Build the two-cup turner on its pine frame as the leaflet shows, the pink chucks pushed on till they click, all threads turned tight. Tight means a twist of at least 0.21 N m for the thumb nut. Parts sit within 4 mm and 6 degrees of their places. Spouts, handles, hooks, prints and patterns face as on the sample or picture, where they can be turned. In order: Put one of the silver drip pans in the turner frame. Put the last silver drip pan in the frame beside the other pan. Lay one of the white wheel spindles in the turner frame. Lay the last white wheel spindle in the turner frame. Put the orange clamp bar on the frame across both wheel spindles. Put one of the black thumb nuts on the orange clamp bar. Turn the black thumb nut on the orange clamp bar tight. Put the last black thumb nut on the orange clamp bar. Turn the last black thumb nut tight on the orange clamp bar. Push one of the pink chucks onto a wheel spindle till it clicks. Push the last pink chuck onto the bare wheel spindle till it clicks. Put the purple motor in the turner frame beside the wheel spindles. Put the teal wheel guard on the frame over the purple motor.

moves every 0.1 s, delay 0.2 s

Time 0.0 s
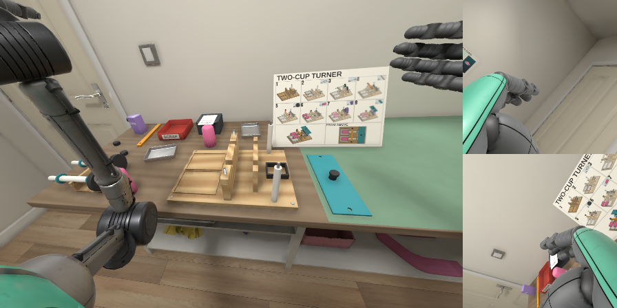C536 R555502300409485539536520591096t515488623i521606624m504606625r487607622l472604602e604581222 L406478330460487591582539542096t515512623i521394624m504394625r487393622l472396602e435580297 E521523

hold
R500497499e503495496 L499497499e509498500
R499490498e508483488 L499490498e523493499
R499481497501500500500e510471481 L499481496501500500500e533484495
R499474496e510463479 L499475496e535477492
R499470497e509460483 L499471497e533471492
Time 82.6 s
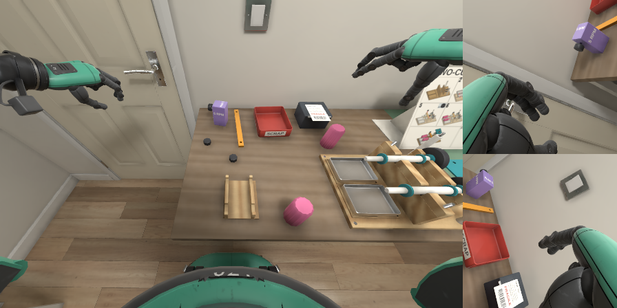C552 R587546336507591540431475568096t515488623i524605624m506606625r490540566l478539560e620564243 L412565348493591540431525432032t515477624i523430625m506430625r490460566l478461559e372531234 E500546

hold
hold
hold
hold
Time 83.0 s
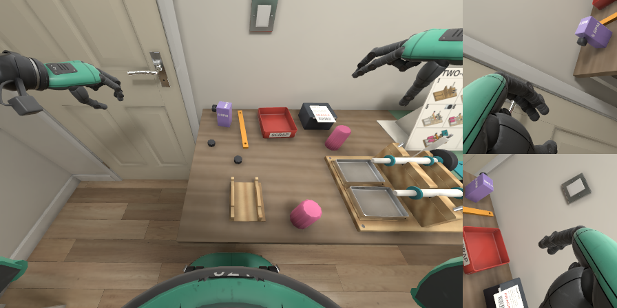C552 R587546336507591540431475568096t515488623i524605624m506606625r490540566l478539560e620564243 L412564348493591540431525432032t515477624i523430625m506430625r490460566l478461559e372531234 E500546

hold
hold
hold
hold
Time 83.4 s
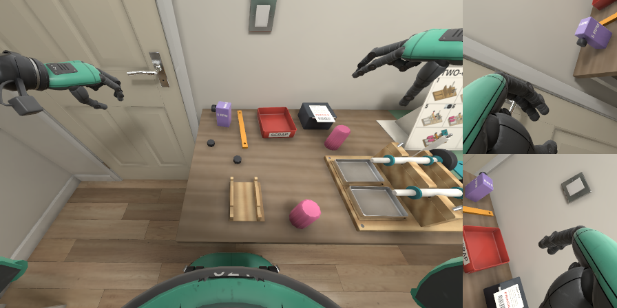C552 R587546336507591540431475568096t515488623i524605624m506606625r490540566l478539560e619565243 L412564348493591540431525432032t515477624i523430625m506430625r490460566l478461559e372531234 E500546

R495497503500498500500t500505501i500491501m500494500
R487495507499496499500t500511501i500486501m500489500
R475499514498493498500t500511501i500486501m500488500
R465507519497491498500t500512500i500489500m500488500
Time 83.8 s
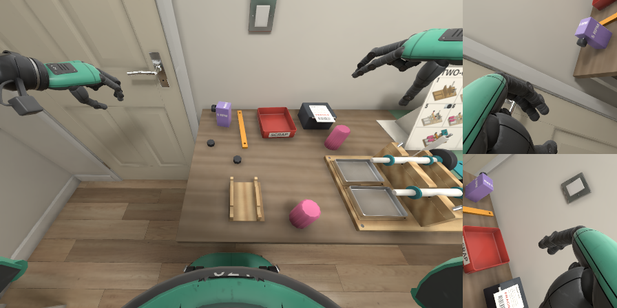C552 R587546336506591540431475567096t515489623i524603625m506605625r490540566l478539560e619564244 L412564348493591540431525432032t515477624i523430625m506430625r490460566l478461559e371531234 E500546

R459517523497489498500t500512500i500489500m500488500
R457524524497487498500t500513500i500489500m500488500
R457530524497487497500t500513500i500489500m500488500
R458533523496487497500t500512500i500495500m500488500
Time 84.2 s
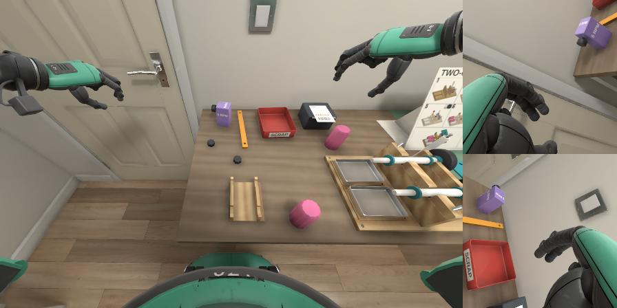C552 R574549343504593537422480560069t515504624i524586626m506590625r490540566l478539560e619558252 L412564348493591540431525432032t515477624i523430625m506430625r490460566l478461559e371531234 E500546

R459534522496487498500t500509500i500495500m500495500
R460535522497487498500t500502500i500496500m500495500
R461537522497487497500t500502500
R462538521497487497500t500508499i499494499m500494499r500501499l500500499
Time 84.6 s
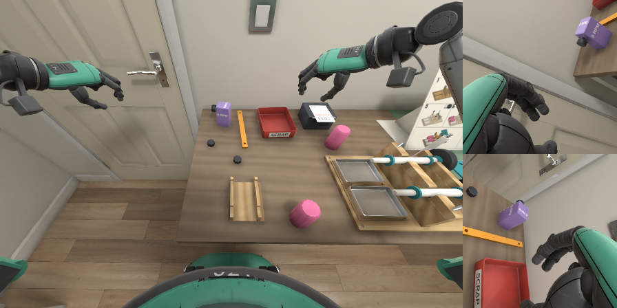C552 R557562352502595532412486545043t515518624i524577626m506576625r490540566l478539560e610563266 L412564348493591540431525432032t515477624i523430625m506430625r490460566l478461559e371531234 E500546

R463538520497487497500t500501500i500499500m500499500r500501500
R463538520497487498500t499500500
R464538520497487498500t500497500
R464539520497487497500t500499500i500501500l501500500
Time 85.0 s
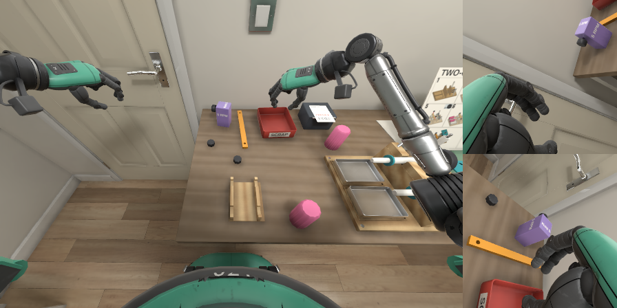C552 R541578361500596527405492529033t515523624i523571625m506572625r490540566l478539559e598567276 L412564348493591540431525432032t515477624i523430625m506430625r490460566l478461559e371531234 E500546

R465540520497488497500
R465540519497488497500
R468539518497488497500
R472536516498489498500
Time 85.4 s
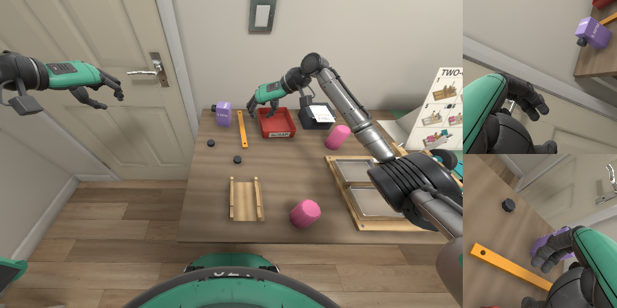C552 R527594369499598521401497511037t515520624i524573626m506573625r490541566l479539559e583568286 L412564348493591540431525432032t515477624i523430625m506430625r490460566l478461559e371531234 E500546

R480527511498492499500
R488517507499495499500
R495508503
hold
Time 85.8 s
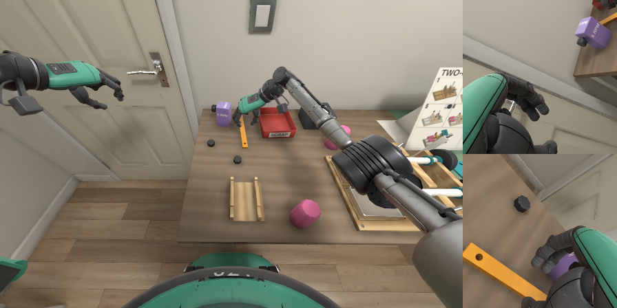C552 R515609375499599517400500495037t515520624i524573625m506573625r490541566l479539559e566564293 L412564348493591540431525432032t515477624i523430625m506430625r490460566l478461559e372531234 E500546

hold
hold
R500506501
R500512501t500502500i500497500m500497500
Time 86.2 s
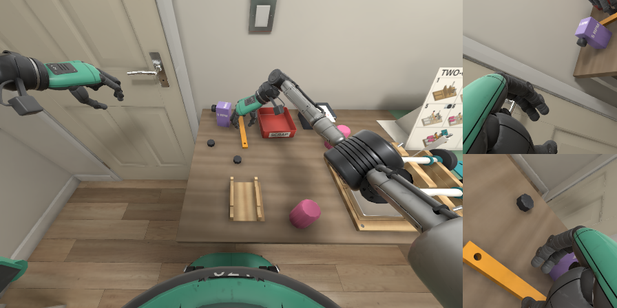C552 R514611376499599517400501493037t515520624i524573625m506573625r490541566l479539559e563563294 L412564348493591540431525432032t515477624i523430625m506430625r490460566l478461559e371531234 E500546

R500517501500499500500t500503500i500498500m500498500
R501517500t501509499i500495499m500496499r500500498l500500499
R500516500t500501500i500499500m500499500r500499500l500500501
R500513500t500507499i500496499m500496499r500500499l500500499
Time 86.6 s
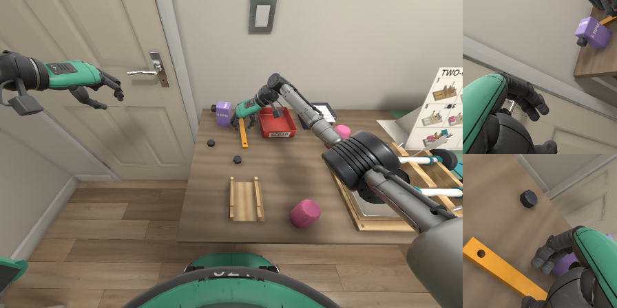C552 R514615376499599517400501493034t515522624i524571625m506572625r490541566l479539559e562563294 L412564348493591540431525432032t515477624i523430625m506430625r490460566l478461559e371531234 E500546

R500507500t499497501i500501501m500500501r500500501l500500501
Ri500501500
Rt500496501
Rt500502500i500497500m500497500
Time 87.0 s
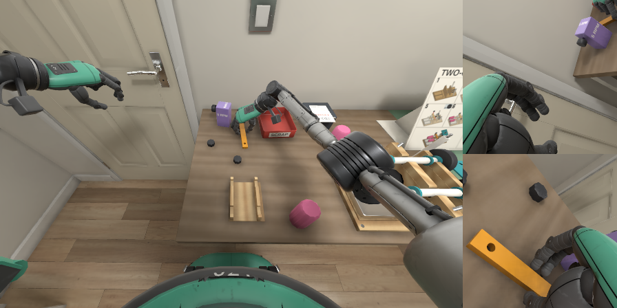C552 R514621376499599517400500493026t515527624i524568625m506569625r490540565l479539559e560564294 L412564348493591540431525432032t515477624i523430625m506430625r490460566l478461559e371531234 E500546

R500500500t500506500i500496500m500494500
Ri500496500
Rt500505500i500495500m500494500
Rt500505500i500495500m500494500
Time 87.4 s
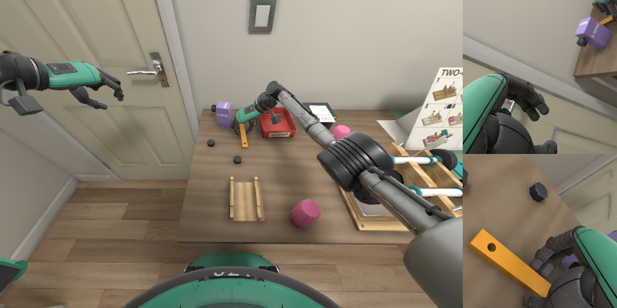C552 R514621376499599517400501493026t515526624i524567625m506567626r490541566l479539560e560564294 L412564348493591540431525432032t515477624i523430625m506430625r490460566l478461559e371531234 E500546

Rt500499500i500495500m500499499
Rt500502499i500499500m500498499
Rt501510497i499497499m500495498r500500499l500500499
Rt502518495i499495498m500492497r500500497l500500497
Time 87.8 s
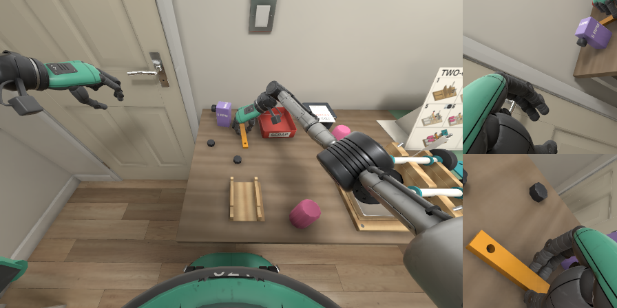C552 R514621376499599517400500493020t515528625i524563626m506563626r490541566l479539560e560564294 L412564348493591540431525432032t515477624i523430625m506430625r490460566l478461559e371531234 E500546

Rt502521493i499492497m500490496l501500497
Rr500500497
Rt502519494i499491497r500500497l501501497
hold
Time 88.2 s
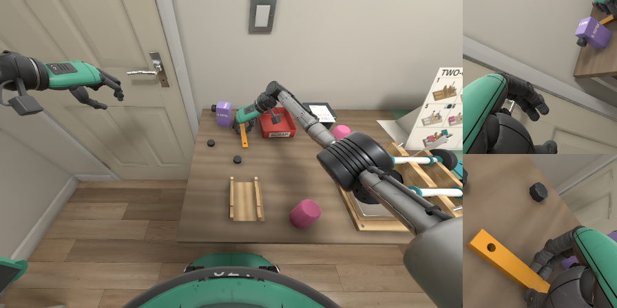C552 R514621376499599517400500493017t515531624i524563625m506563626r490540563l479539557e560564294 L412564348493591540431525432032t515477624i523430625m506430625r490460566l478461559e371531234 E500546

Rr500500497
Rr500500497l500500498
R500499500
R500494500r500501497l500500498
R501487499
